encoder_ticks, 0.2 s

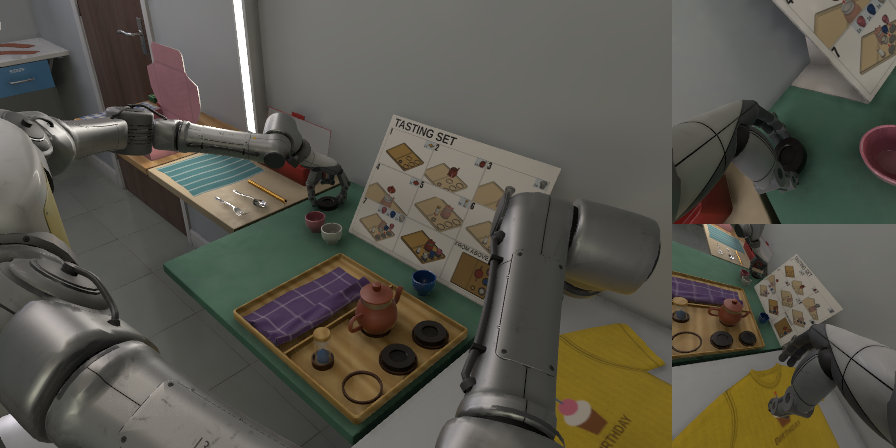R joints 46 77 -31 107 100 -66 -17, 626 -357 210, 1 2 -100, 59 81 2, 60, tips 12 13 134, 26 88 136, 7 89 135, -11 43 71. L joints 47 60 -55 86 57 -45 29, 753 392 19, 2 0 -100, -98 20 -2, 52, tips 13 -15 134, 26 -83 135, 7 -84 135, -11 -43 65. Torso joints 662. Base. Camera 144 -686 698, 43 74 -52, 86 -52 -2
2570,2920,1695,3266,3185,1292,1852,60,12,13,134,26,88,136,7,89,135,-11,43,71,2584,2734,1417,3024,2694,1530,2380,52,13,-15,134,26,-83,135,7,-84,135,-11,-43,65,662,0,0,2048

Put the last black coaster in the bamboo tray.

2570,2921,1695,3266,3185,1293,1852,60,13,13,134,26,89,136,7,90,136,-11,44,71,2584,2736,1418,3028,2694,1528,2382,37,13,-25,133,25,-79,134,7,-80,134,-11,-44,62,662,0,0,2048
